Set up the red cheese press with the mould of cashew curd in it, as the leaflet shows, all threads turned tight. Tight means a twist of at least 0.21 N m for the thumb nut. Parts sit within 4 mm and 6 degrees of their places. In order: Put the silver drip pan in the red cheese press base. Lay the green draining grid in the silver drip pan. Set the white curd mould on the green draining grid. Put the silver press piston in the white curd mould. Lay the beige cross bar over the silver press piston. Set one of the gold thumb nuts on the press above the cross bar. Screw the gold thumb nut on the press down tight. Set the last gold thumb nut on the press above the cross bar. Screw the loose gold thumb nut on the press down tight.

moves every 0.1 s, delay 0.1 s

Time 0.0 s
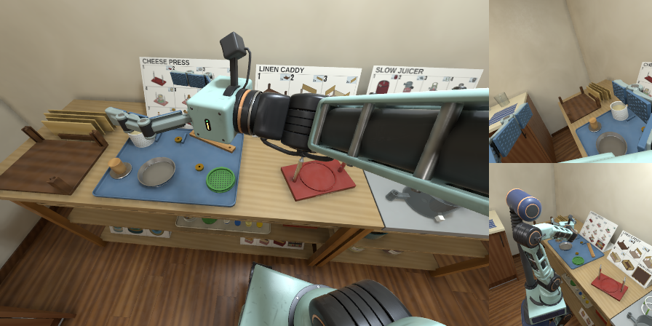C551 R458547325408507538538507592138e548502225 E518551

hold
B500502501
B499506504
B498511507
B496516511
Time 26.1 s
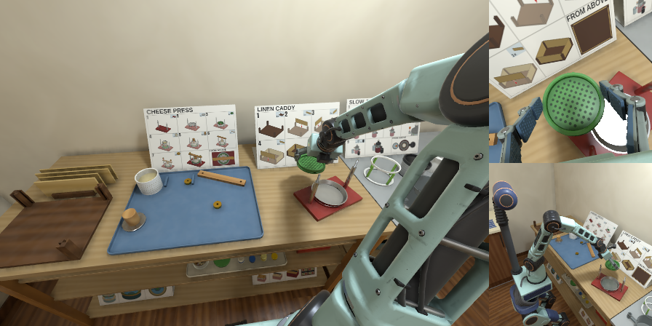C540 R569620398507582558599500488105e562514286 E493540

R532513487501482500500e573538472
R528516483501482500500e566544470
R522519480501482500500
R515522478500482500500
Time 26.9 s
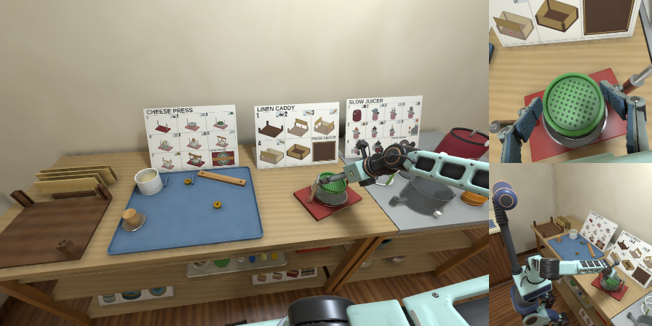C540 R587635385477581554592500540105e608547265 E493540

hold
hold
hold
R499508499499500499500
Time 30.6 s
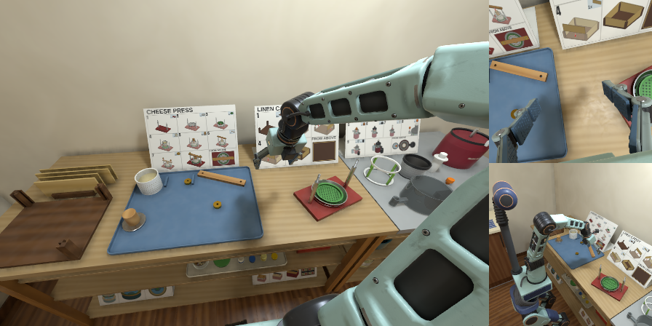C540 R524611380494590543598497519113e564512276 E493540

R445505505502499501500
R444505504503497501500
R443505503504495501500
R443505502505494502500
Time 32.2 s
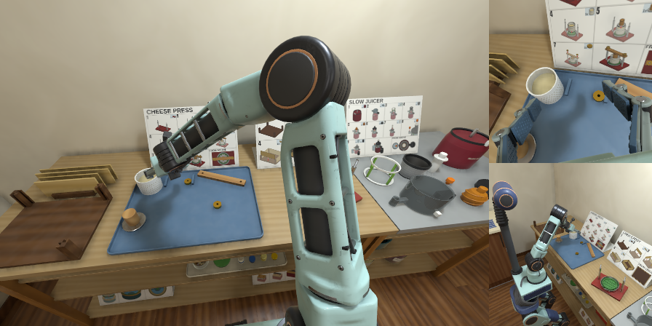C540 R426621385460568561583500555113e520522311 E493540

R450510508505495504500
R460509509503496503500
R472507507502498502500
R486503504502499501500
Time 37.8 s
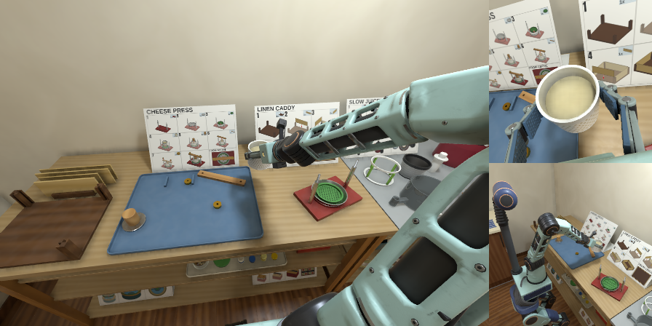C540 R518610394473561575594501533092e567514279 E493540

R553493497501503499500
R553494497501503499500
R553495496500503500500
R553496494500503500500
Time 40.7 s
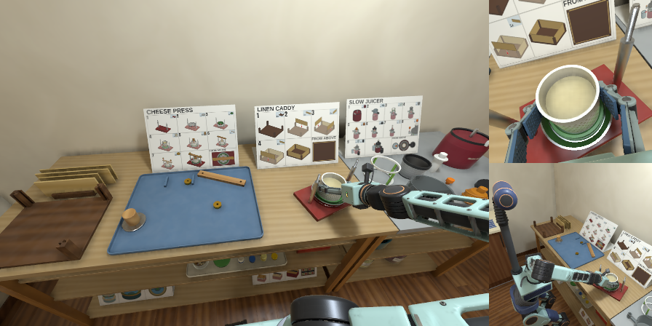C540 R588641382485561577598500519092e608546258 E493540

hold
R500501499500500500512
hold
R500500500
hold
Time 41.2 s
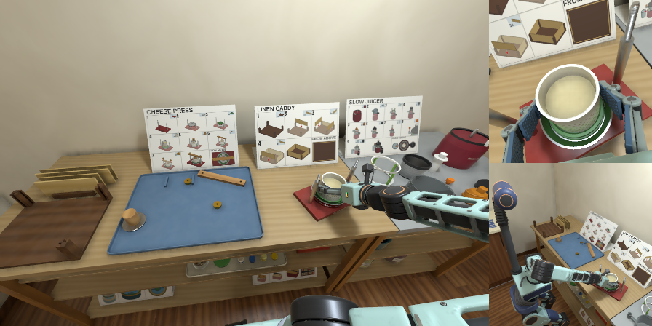C540 R588641382485561578598500519103e608546258 E493540

hold
hold
R500488500
R500474500
R499461502
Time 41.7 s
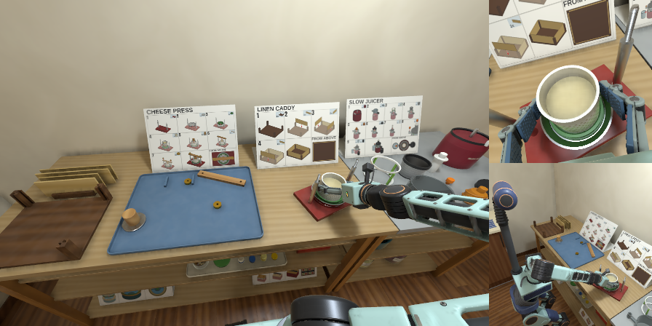C540 R588639382485561578598500519104e607545257 E493540

R498453505500498500500
R493450510
R488450514500498500497
R479454517501498501500e475477504
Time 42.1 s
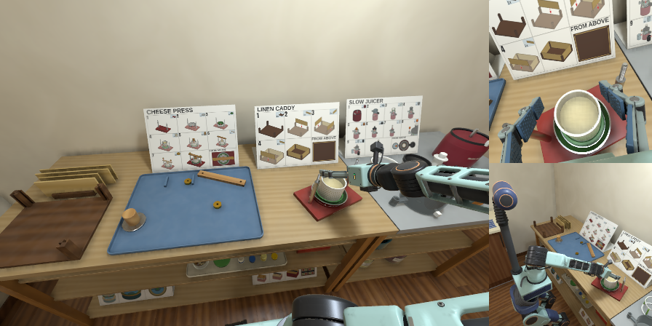C540 R586619384484562577598500520104e596531255 E493540

R472458517501498501495e477481505
R463466516
R455475513502499501497
R450484509502498501500
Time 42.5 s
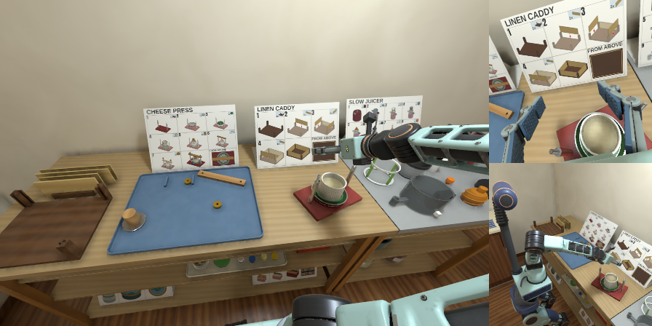C540 R574601391482562577597501523098e583520258 E493540

R448492504502498501500
R446498502502498501500
R445502499501498501495
R447506496501497501500
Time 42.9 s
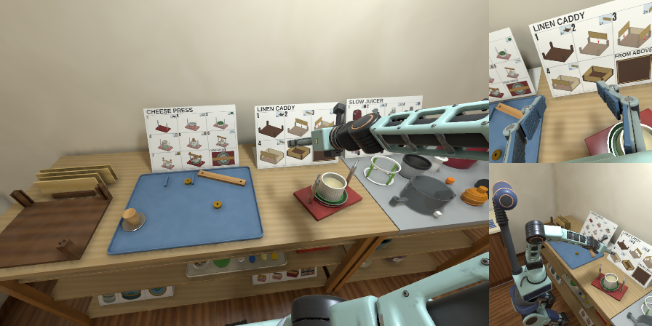C540 R551597393479559578597501525095e574515262 E493540

R446508494501497501497
R447509492501497501500
R447511491500496500500
R448513490500495500500
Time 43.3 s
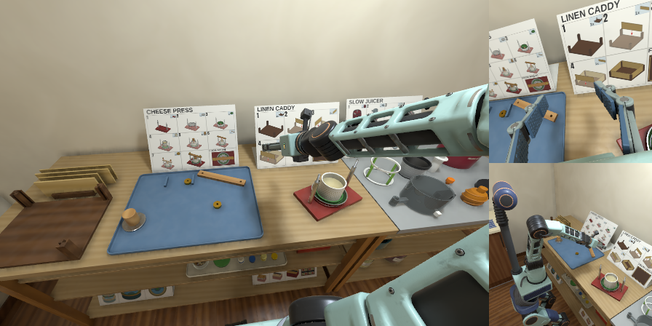C540 R528600391476558578596502528088e568512266 E493540

R448514489500494501495e488497518
R448514487500494501500e486497520
R448514486499494500497e486498521
R450515486499493499500e485500522
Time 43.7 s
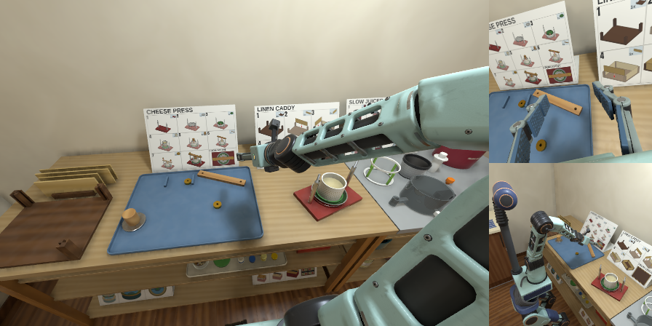C540 R505606385470558576593502536083e561510274 E493540

R450516486499492499497
R449515485498492499500
R449515484498491499500
R449515483499491499500
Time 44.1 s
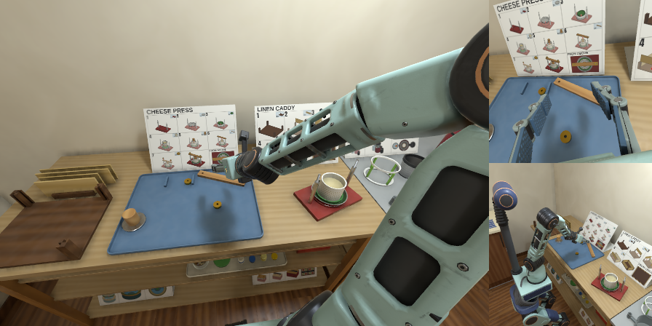C540 R482613379463560571589501545077e553510284 E493540

R450515482498491499495
R449514481498490499500
R450513482499489499497
R451513481498489498500
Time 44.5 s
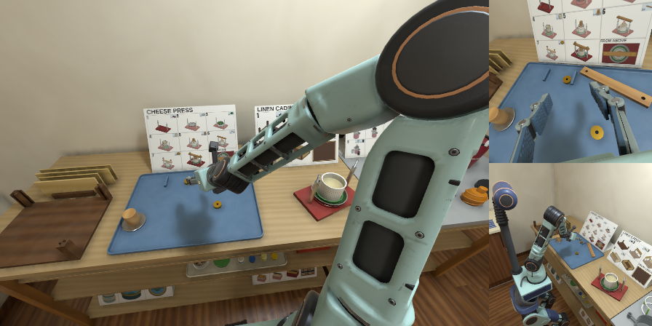C540 R460619371455562564582501557072e545513296 E493540

R449512480498490498500
R449511479499490499500
R450510480499489499500
R450509479499489499500
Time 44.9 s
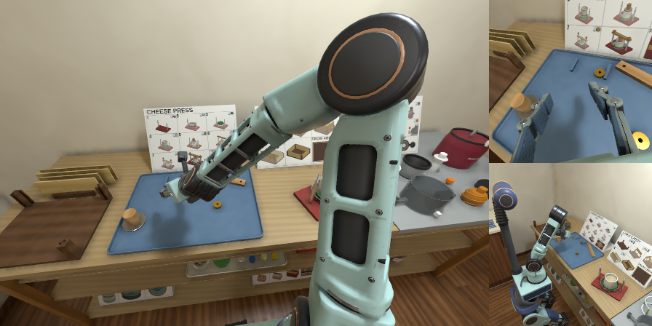C540 R438624363447564556572500569070e535518307 E493540

R451508478499490499500
R453506478499490499500
R455504479499491499500
R463503482500493499500
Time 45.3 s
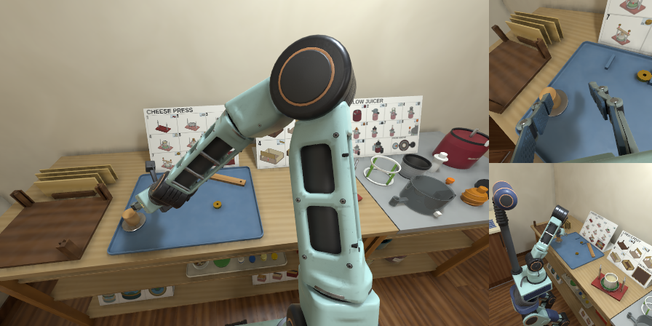C540 R417628353440566546560500580070e522522312 E493540

R473501487500495500500
R487500493500497500500
hold
hold
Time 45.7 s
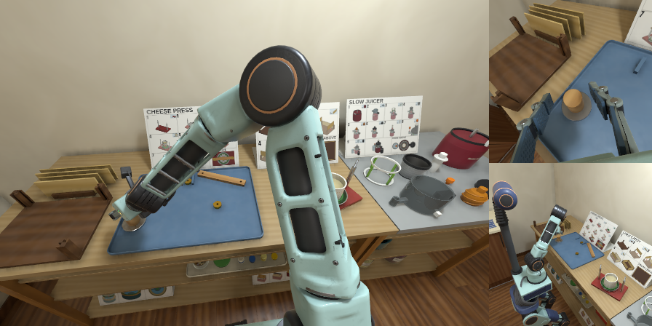C540 R404629347438567541554499584070e513524313 E493540

hold
R497509502500500501500
R494519504
R493525506499500501500
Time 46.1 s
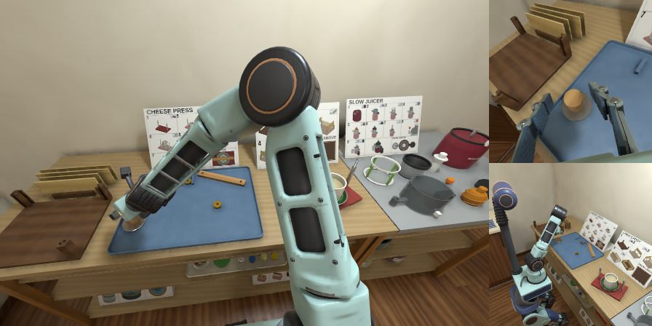C540 R404630348437566541554499584070e513526315 E493540

R493524504
R494522504
R495519503
R497514502
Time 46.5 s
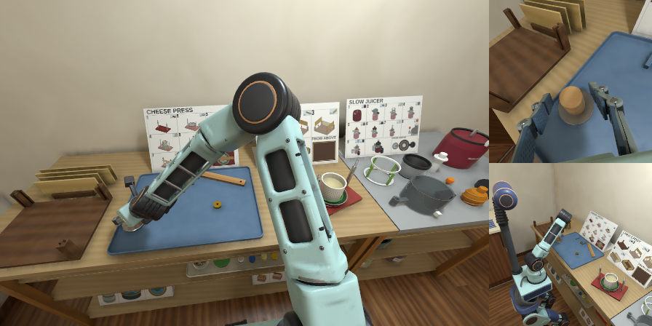C540 R401640350437566540554500584070e510536324 E493540

R498510502
R499505501
hold
hold
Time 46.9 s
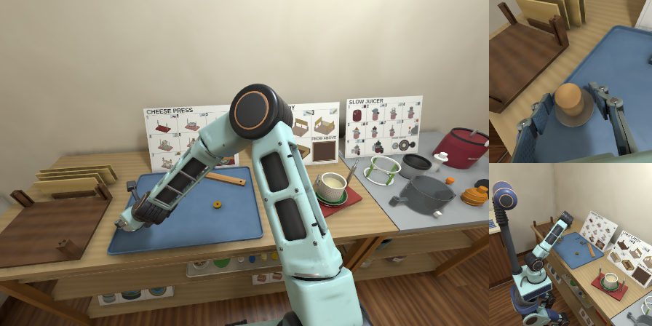C540 R400645351437566540554500584070e509540327 E493540

R500500500500500500469
hold
hold
hold
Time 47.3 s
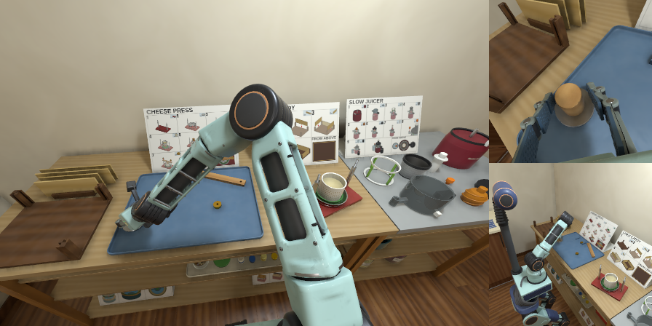C540 R400645351437566540554500584056e509540327 E493540

hold
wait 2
R500500500500500500493
R500500500500500500504
hold
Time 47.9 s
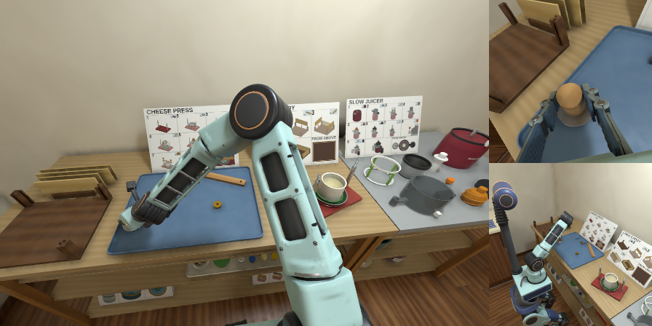C540 R400645350436566540554500584043e509540328 E493540

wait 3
R500487501
R503473501500501500500
R514462504500503500500
R527460508500505500500
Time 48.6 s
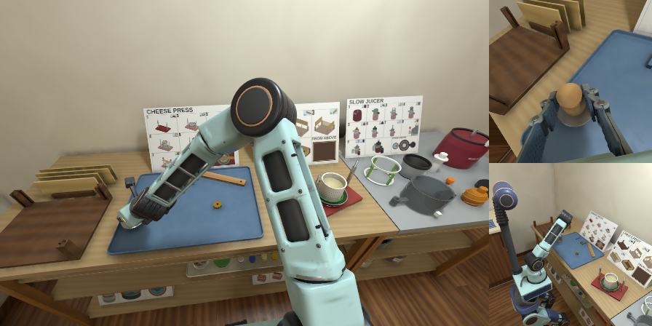C540 R400640351437566540554501584043e510535324 E493540

R538466513501507500500
R546474515501508500500
R550481516500508500500
R552485517500508500500
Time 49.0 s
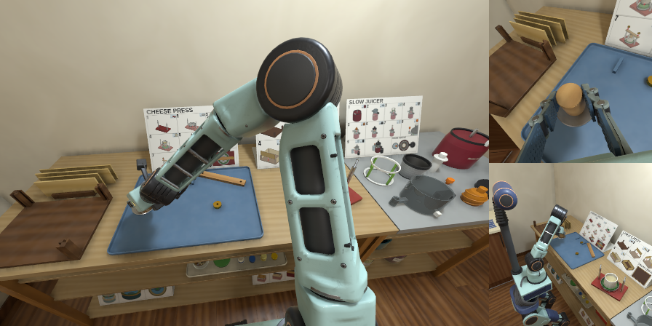C540 R416626355441566546562500579043e521521311 E493540

R553488517500508500500
R553490517500509500500
R553491517501510500500
R553492517501511500500
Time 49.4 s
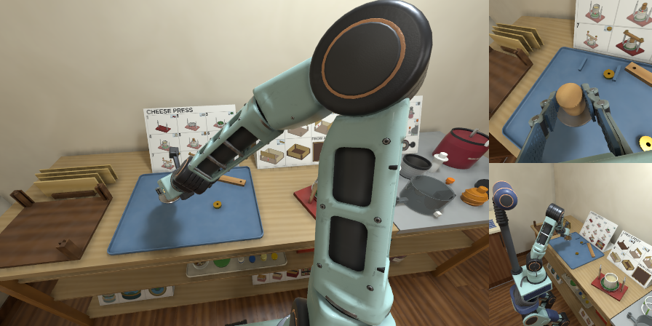C540 R439620363447567553571501570043e534514300 E493540

R554493518500512500500
R553493517500512500500
R554493516500513500500
R555494515500514500500
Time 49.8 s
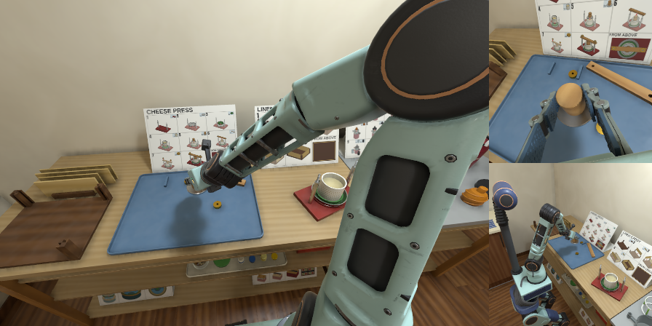C540 R462618370457566561582500557043e542510289 E493540

R553494515500514500500
R554494515500515500500
R554493515501516500500
R554494514501517500500e487495482
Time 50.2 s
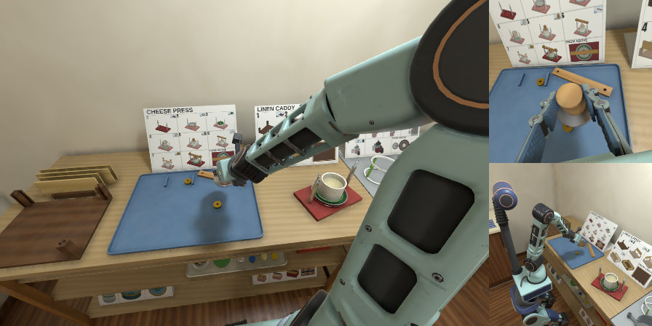C540 R486616377471567569592501538043e544507279 E493540

R554494513500518500500e482495485
R554494512500519499500e483496488
R554494511500519499500e486498492
R552495510500519500500e491500497
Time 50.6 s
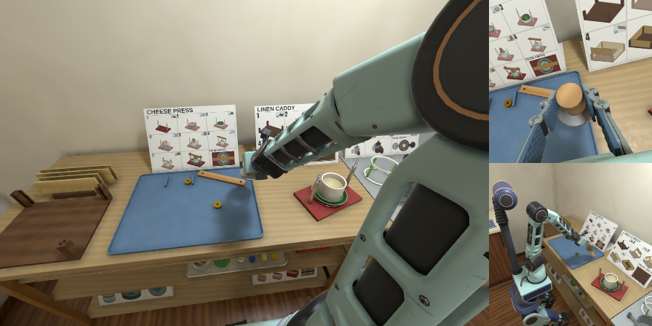C540 R510613383490567574599501512043e539505273 E493540

R552495509500519500500
R550495507500519499500
R549496506500519499500
R548497504500519500500
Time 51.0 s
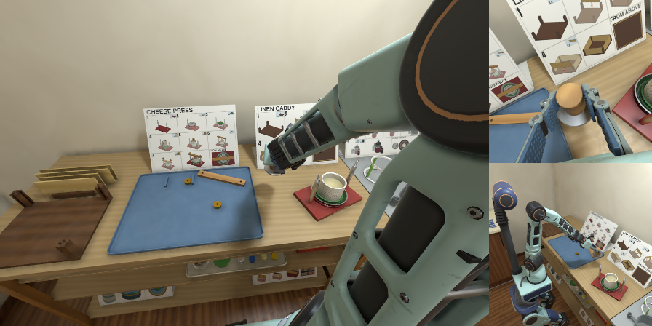C540 R533611387512567574599501483043e537505273 E493540

R547498503500519500500
R546499501500519500500
R545500500500519500500e518505513
R545501497500519499500
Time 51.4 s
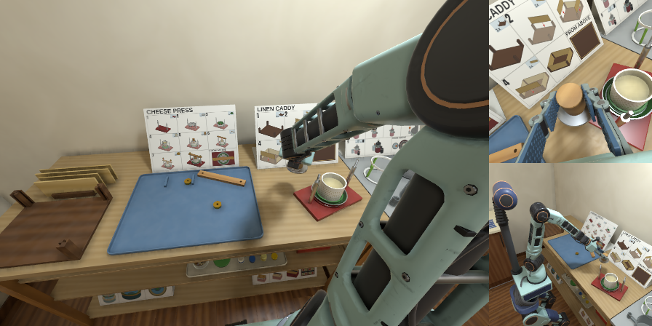C540 R554611389533567567590501456043e542506277 E493540

R543504495500519499500
R541506494500519500500
R539509491500519500500
R535511488500518500500
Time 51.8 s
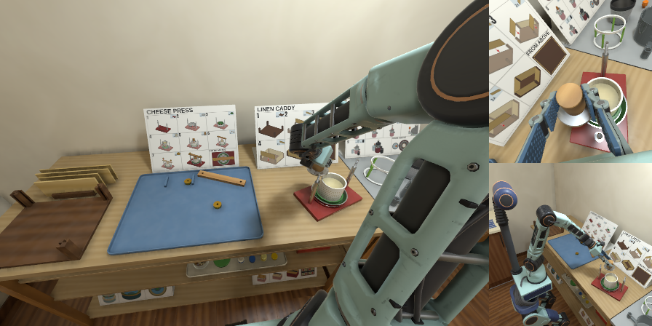C540 R573612387551567554573500431043e550509284 E493540

R527510489501514499500
R518509491500510500500
R508504494500505500500
R502501498
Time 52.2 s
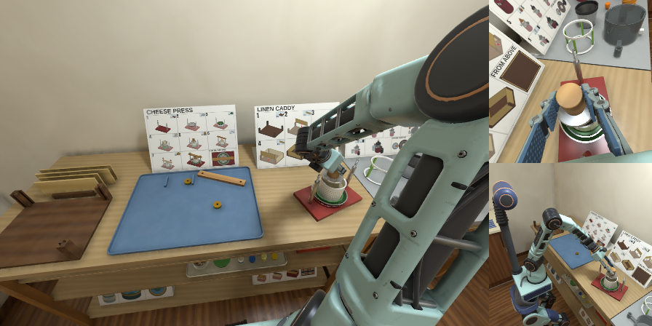C540 R586617383562567542556500417043e555512289 E493540

hold
hold
R502503498501500499500
R503509496
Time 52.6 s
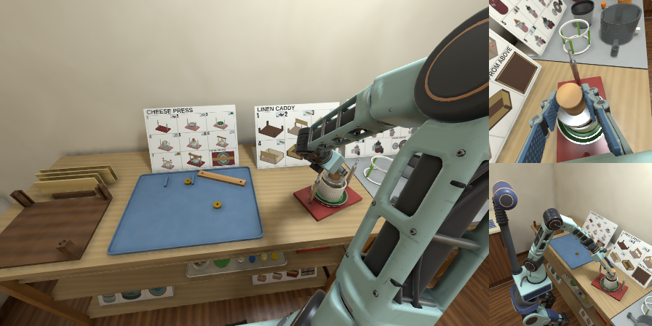C540 R586618382562567541555500416043e555513290 E493540

R502514497
R500515499e510509511
R499514499
R499511499
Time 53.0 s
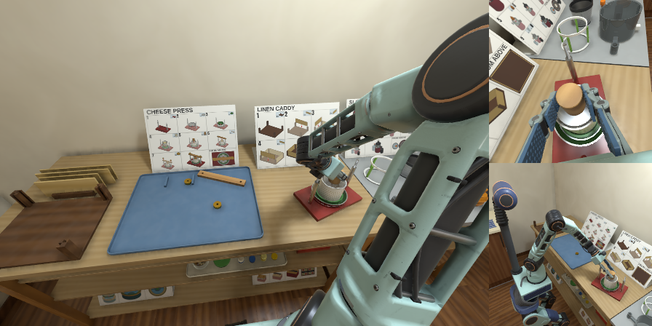C540 R587623381563566542555500416043e558515293 E493540

R499505499
hold
R500500500
hold
R500500500500500500511
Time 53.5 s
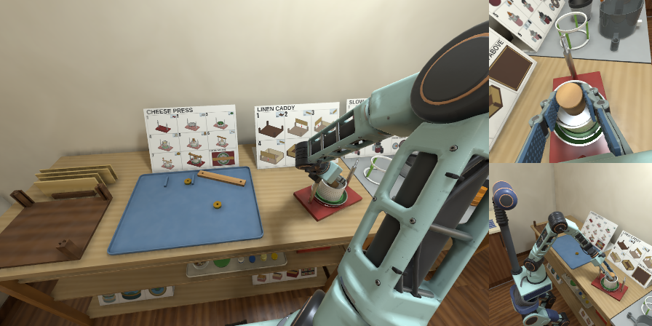C540 R587626381563566542555501416043e559516295 E493540

hold
hold
hold
hold
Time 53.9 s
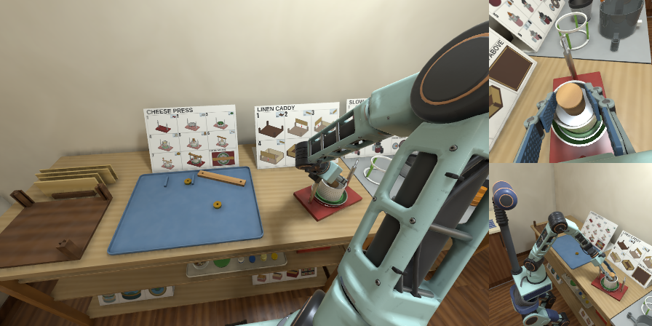C540 R587626381563566542555501416054e559516295 E493540

hold
R500488500
R498475501500501501500
R487467506500503505500
R474468513501505508500
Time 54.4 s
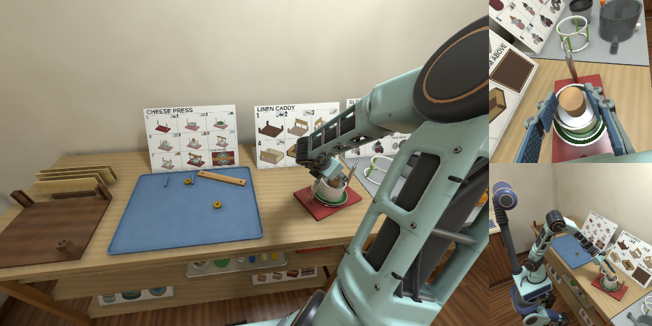C540 R587621381563566541555501416054e557514292 E493540

R462477517501506510500
R454488518501507510500e500505512
R451497518501507510500
R450503517501507510497
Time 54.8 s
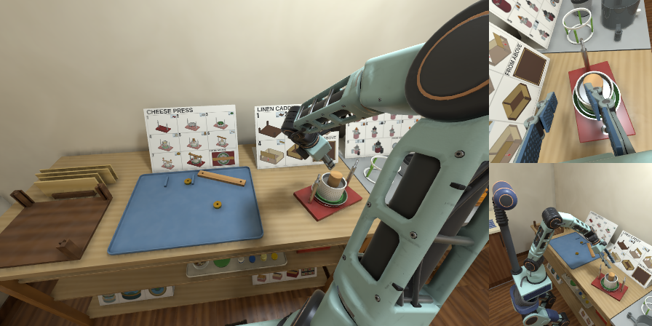C540 R571611388556574537546509412054e553513291 E493540

R449507515500507511500
R449510513500508511500
R449512512500508511500e497516530
R448514512500508511500e496518530
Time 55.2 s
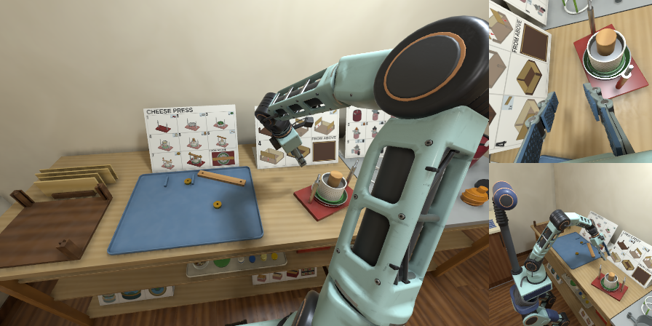C540 R549613394547582531533516407051e552518303 E493540

R449515511499509512500e493519530
R449516510498510512500e491520529
R450517510498510512500
R450517510497510513497
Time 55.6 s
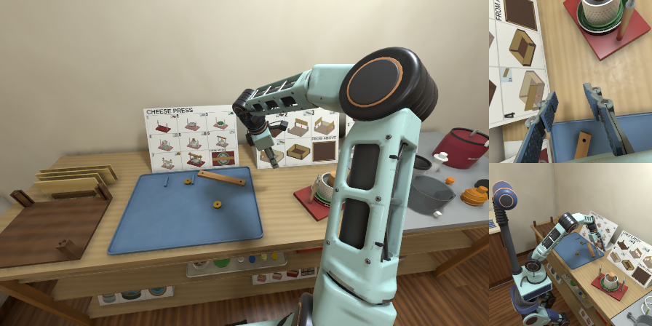C540 R526620399536590524517519403051e548526316 E493540

R450516509497510513500
R450517509496511512500
R449517509496512512500
R449517510495512512500
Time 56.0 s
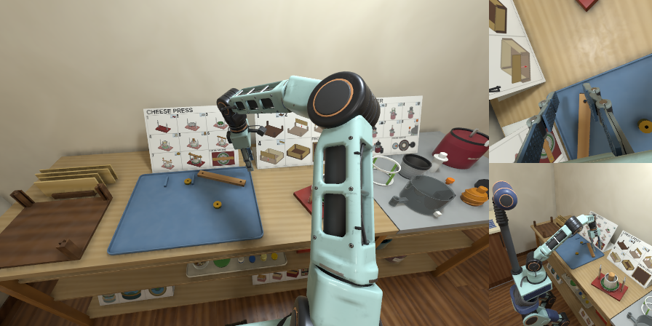C540 R503627403522597514497515401048e541537328 E493540

R451516510495512512500
R453516510495512512500
R462513508496510509500
R474509506497507506500
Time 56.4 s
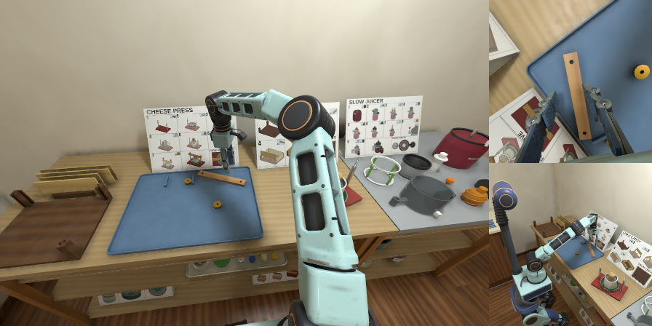C540 R481634407506600503477504403048e531550338 E493540

R487504503
R496501501
R500499500501500501500
hold
